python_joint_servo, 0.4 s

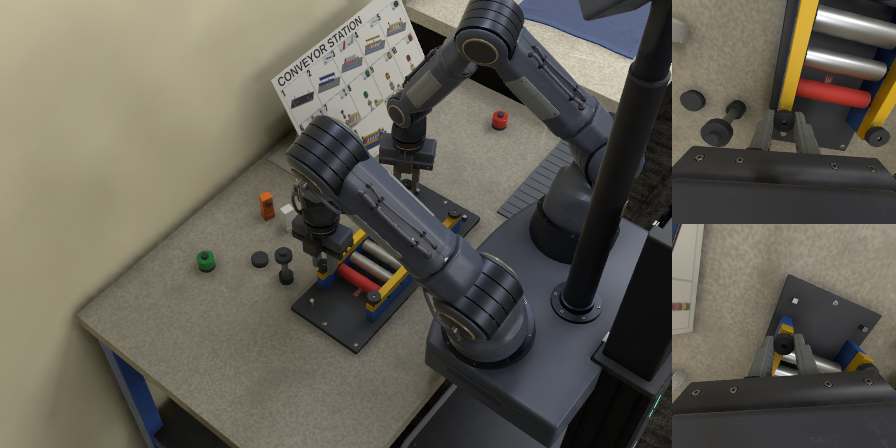R joints -45 56 -40 110 26 31 56, 422 -98 87, 0 0 -100, -89 -46 0, 24. L joints 0 42 3 113 -43 33 -42, 418 172 85, 0 0 -100, -99 -13 0, 24. Torso joints 581. Base. Camera -293 905 1447, 43 -47 -77, -76 -65 -3
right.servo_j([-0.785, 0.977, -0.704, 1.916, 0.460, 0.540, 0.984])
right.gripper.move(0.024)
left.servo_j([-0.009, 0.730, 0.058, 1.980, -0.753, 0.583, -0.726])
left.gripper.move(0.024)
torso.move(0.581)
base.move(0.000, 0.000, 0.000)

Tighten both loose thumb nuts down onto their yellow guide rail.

right.servo_j([-0.906, 1.085, -0.881, 1.916, 0.762, 0.634, 1.656])
right.gripper.move(0.016)
left.servo_j([0.158, 0.750, 0.262, 1.977, -0.931, 0.675, -1.508])
left.gripper.move(0.016)
